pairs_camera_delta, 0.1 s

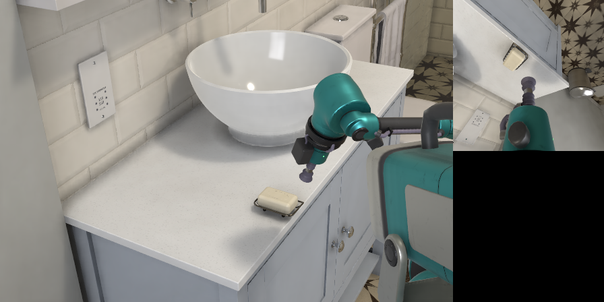R 142 47 1066, -20 70 69, 32 71 -63, 40. Camera 708, -4 -86 -51

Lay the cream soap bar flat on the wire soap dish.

done
